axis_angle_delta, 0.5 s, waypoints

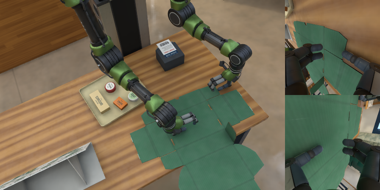R 526 19 29, 8 74 -67, 6 66 75, 45, tips 0 -32 129, 12 31 131, -12 31 131. L 421 229 21, -6 -66 -75, 7 74 -67, 44, tips 0 31 129, 12 -30 131, -12 -30 131. Base. Camera 940 -318 1141, -51 17 -84, 46 88 -10

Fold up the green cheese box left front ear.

right position: -0.2 -0.1 -1.0; rotation: 0.94 0.14 0.30 1.7; gripper: 6.0; thumb: 0.0 -2.0 0.4; index: 0.0 0.0 0.0; middle: 0.0 0.0 0.0
left position: 0.1 -0.4 1.8; rotation: -0.80 0.60 0.05 0.4; gripper: 4.6; thumb: 0.0 0.2 0.1; index: 0.0 0.0 0.0; middle: 0.0 0.0 0.0
base: 0.0 0.0 0.0
